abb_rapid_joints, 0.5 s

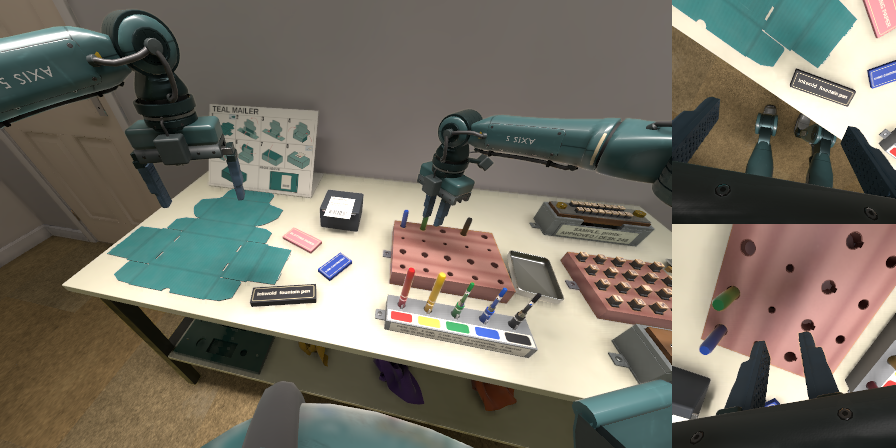R joints 104 49 -112 79 -79 81 -78, 535 -335 144, 0 0 -100, -97 -25 0, 28. L joints 108 30 -92 83 -75 99 -126, 506 139 281, 0 0 -100, 0 -100 0, 110. Torso joints 335. Base. Camera 113 -16 513, 76 -14 -64, -19 -98 0
T_ROB_R: MoveAbsJ [104.2,49.1,-112.3,78.7,-78.6,80.9,-77.9], vmax, fine, tool0;
T_ROB_R: g_MoveTo 27.8;
T_ROB_L: MoveAbsJ [108.0,29.8,-91.6,82.6,-75.4,99.2,-126.2], vmax, fine, tool0;
T_ROB_L: g_MoveTo 110.0;
Set_torso [335.1];
Set_base [0.0,0.0,0.0];

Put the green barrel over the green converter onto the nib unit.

T_ROB_R: MoveAbsJ [97.4,40.4,-109.3,57.0,-77.2,80.8,-111.2], vmax, fine, tool0;
Set_base [-0.1,-0.1,0.0];
